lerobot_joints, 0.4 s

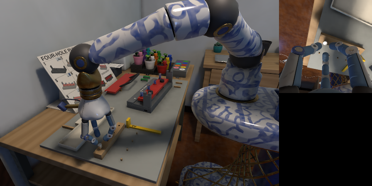R joints -69 60 -50 70 45 70 119, 484 392 87, 0 -1 -100, -18 -98 1, 22, tips 0 -19 147, 17 10 146, -16 10 147. Torso joints 521. Base. Camera 209 743 453, 32 -83 -45, -94 -34 -3
{"j1.pos": -68.6, "j2.pos": 60.1, "j3.pos": -50.3, "j4.pos": 70.2, "j5.pos": 45.1, "j6.pos": 69.7, "j7.pos": 118.6, "grip.pos": 16, "thumb_x.pos": 0.0, "thumb_y.pos": -19.0, "thumb_z.pos": 146.6, "index_x.pos": 16.6, "index_y.pos": 9.6, "index_z.pos": 146.3, "middle_x.pos": -16.5, "middle_y.pos": 9.7, "middle_z.pos": 146.7, "t1.pos": 521.3, "forward.pos": 0.0, "left.pos": 0.0, "turn_left.pos": 0.0}

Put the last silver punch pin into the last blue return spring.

{"j1.pos": -68.2, "j2.pos": 61.0, "j3.pos": -49.4, "j4.pos": 70.6, "j5.pos": 45.8, "j6.pos": 68.3, "j7.pos": 118.0, "grip.pos": 16, "thumb_x.pos": 0.0, "thumb_y.pos": -19.0, "thumb_z.pos": 146.5, "index_x.pos": 16.8, "index_y.pos": 9.5, "index_z.pos": 146.2, "middle_x.pos": -16.4, "middle_y.pos": 9.7, "middle_z.pos": 146.7, "t1.pos": 521.3, "forward.pos": -0.1, "left.pos": 0.2, "turn_left.pos": 0.0}
